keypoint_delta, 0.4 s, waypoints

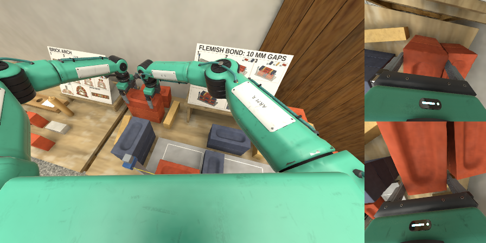R -168 555 531, 0 100 -1, 26 1 97, 104. L -322 555 574, 0 100 0, 26 0 96, 106. Base. Head -1 56. Camera 738, 0 83 56, 100 0 0

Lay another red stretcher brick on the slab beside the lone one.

R500500500503500511497500488 L500501501496500485503499513 B500500500
